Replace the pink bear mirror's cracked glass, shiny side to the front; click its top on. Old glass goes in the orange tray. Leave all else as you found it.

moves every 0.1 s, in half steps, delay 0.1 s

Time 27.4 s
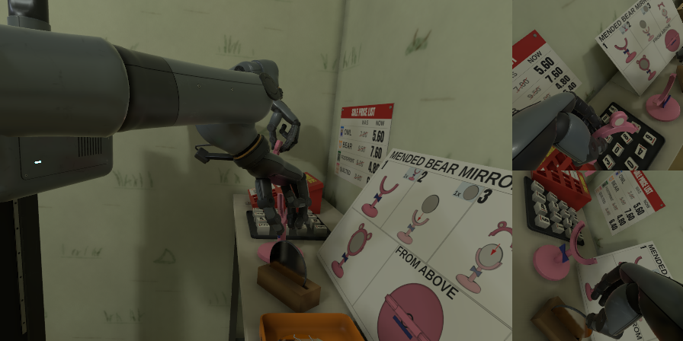C510 R515549381528594479574493567022t517528624i525566625m506566624r487540567e445500295 L516520465480598494404482521006t517465622i524443624m506443624r486457556e429494522

hold
R499502498
R497512497
R495526494t500503500i500497500m500498500
R498534491t500505500i499495500m500496500
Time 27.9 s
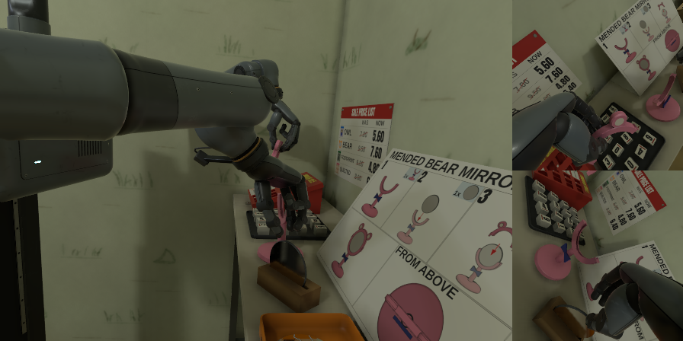C510 R515552381528594479574493567021t517528624i525566625m506565624r487540567e445501295 L516520465480598494404482521006t517465622i524443624m506443624r486457556e429494522

R502536490i499494500m500496500
R505532491t500504500i499494500m500496500
R505526493t500504500i499494500m500496500
R505514496t500504500i499494500m500496500
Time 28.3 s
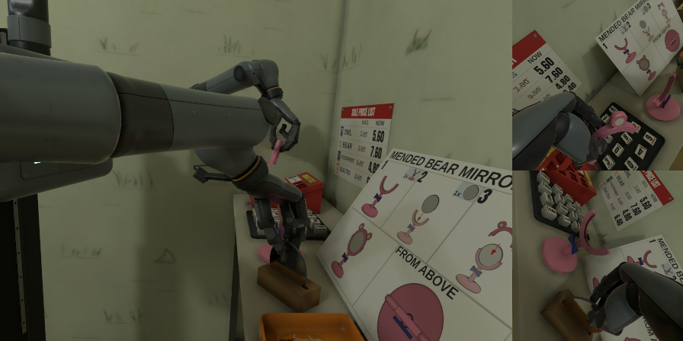C510 R516559379528594479574493567009t517534624i524558625m506560624r487540567e444504294 L516520465480598494404482521006t517465622i524443624m506443624r486457556e429494522

Rt500504500i499494499m500495500
R499500498t500504500i500495499m500495500
Rt500499500i500499500m500495500 Lt506467484i499518492m500517490
Rt500501500i500499500m500498500
